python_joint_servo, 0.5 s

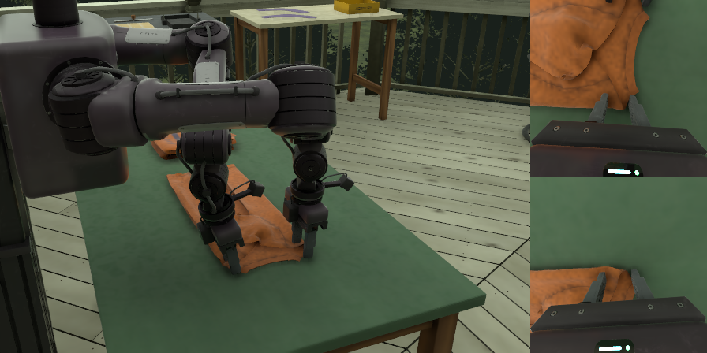R joints 98 29 -120 97 -59 5 -24, 474 -116 15, 0 9 -100, 2 -100 -9, 44. L joints 92 -20 -112 94 -76 -9 25, 312 -119 16, 21 8 -97, 2 -100 -8, 36. Torso joints 701. Base. Camera 22 -1021 664, 34 84 -43, 93 -37 0
right.servo_j([1.704, 0.515, -2.098, 1.696, -1.022, 0.091, -0.422])
right.gripper.move(0.044)
left.servo_j([1.612, -0.352, -1.955, 1.637, -1.334, -0.150, 0.434])
left.gripper.move(0.036)
torso.move(0.701)
base.move(0.000, 0.000, 0.000)

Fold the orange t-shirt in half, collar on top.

right.servo_j([1.696, 0.507, -2.092, 1.692, -1.016, 0.086, -0.409])
right.gripper.move(0.024)
left.servo_j([1.613, -0.338, -1.957, 1.652, -1.332, -0.152, 0.433])
left.gripper.move(0.023)
